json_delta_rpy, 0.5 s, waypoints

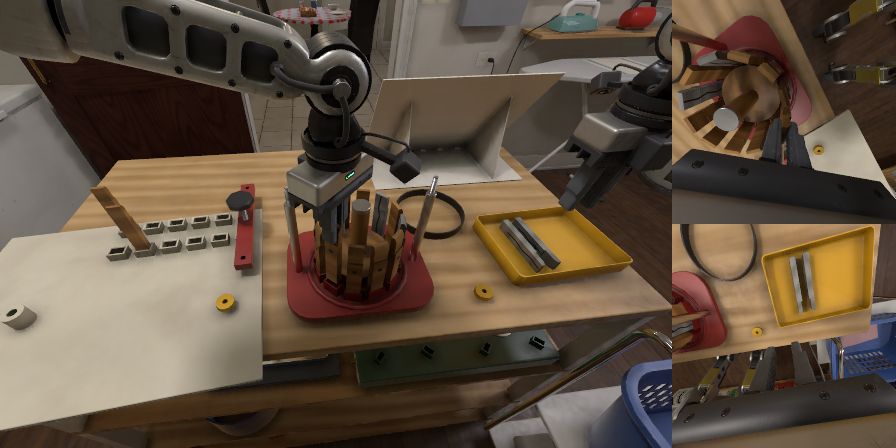R 473 -314 203, 0 0 -100, 25 -97 0, 22. L 407 39 170, 0 0 -100, -84 54 0, 9. Base. Head 5 44. Camera 122 8 463, 71 7 -70, 10 -100 0

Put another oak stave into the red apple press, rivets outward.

{"right": {"position": {"x": 0.6, "y": -0.1, "z": 0.5}, "rotation": {"roll": 0.0, "pitch": -0.2, "yaw": 0.0}}, "left": {"position": {"x": 0.0, "y": 0.0, "z": -12.0}, "rotation": {"roll": 0.0, "pitch": -0.1, "yaw": 0.1}, "grip": 0.00}, "base": {"forward": 0.0, "left": -0.1, "turn_left": 0.0}, "head": {"pan": 0.1, "tilt": 0.0}}
